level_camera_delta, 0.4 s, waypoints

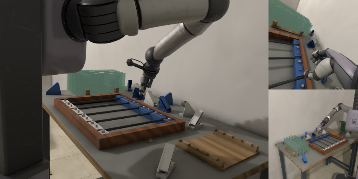R 48 219 965, -21 97 11, 19 -7 98, 38, tips 12 14 104, 20 65 106, 5 64 106, -8 34 55. Base. Camera 1113, 2 22 98, 100 -7 0

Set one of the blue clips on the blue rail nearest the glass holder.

R618492526503561522499t500500500i500500500m500500500r500500500 B500500500
